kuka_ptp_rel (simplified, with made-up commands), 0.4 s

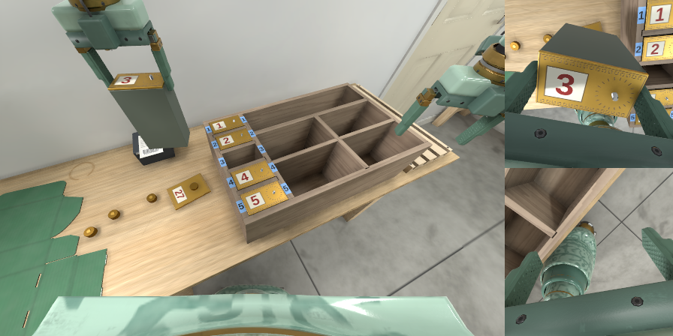R joints 108 72 -84 111 -127 129 5, 427 -372 284, 0 1 -100, -21 -98 -1, 110. L joints 125 42 -97 95 153 -122 101, 491 219 353, 0 0 -100, 9 -100 0, 98. Torso joints 306. Base. Head 0 54. Camera 152 0 545, 58 0 -81, 0 -100 0

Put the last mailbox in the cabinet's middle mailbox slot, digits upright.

L: PTP_REL {A1 3.00, A2 -13.29, A3 -2.42, A4 -2.22, A5 1.05, A6 7.84, A7 14.29}
L: GRIP(87.3)
